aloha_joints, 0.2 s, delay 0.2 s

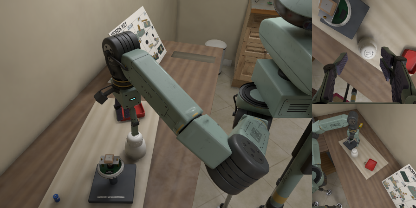R joints -66 111 61 102 61 111 -78, 636 68 173, 0 -1 -100, 51 -86 1, 70. Torso joints 570. Base. Camera 553 578 664, 0 -77 -63, -100 0 0
[-1.150, 1.933, 1.068, 1.782, 1.072, 1.939, -1.360, 0.58, 0.570, 0.000, 0.000, 0.000]

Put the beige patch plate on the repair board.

[-1.198, 1.955, 1.134, 1.651, 1.119, 1.941, -0.859, 0.58, 0.570, 0.000, 0.000, 0.000]
